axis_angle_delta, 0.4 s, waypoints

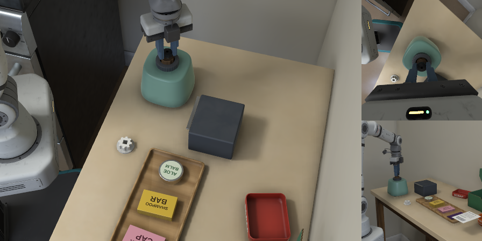R 494 12 142, 0 0 -100, 98 18 0, 23. Camera 347 -834 1077, 12 56 -82, 98 -20 0

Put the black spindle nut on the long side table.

position: 0.0 0.0 0.2; rotation: 0.00 0.00 1.00 54.1; gripper: 0.0
